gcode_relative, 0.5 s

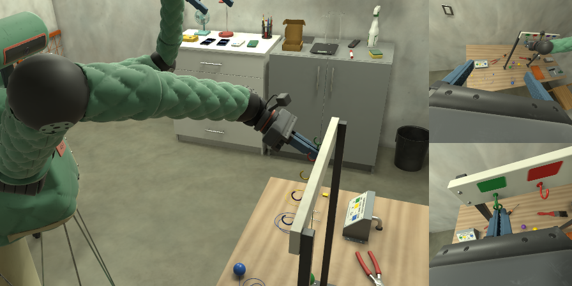R 786 -475 1276, 70 -51 -50, -59 -81 -1, 3. L 699 65 1517, 48 -73 -48, -83 -55 1, 110. Camera 359 -1274 1817, 20 84 -50, 97 -25 -4

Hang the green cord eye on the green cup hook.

T1 G91 G1 X-0.6 Y-0.3 Z-0.1 A0.0 B0.0 C0.0 S30.4
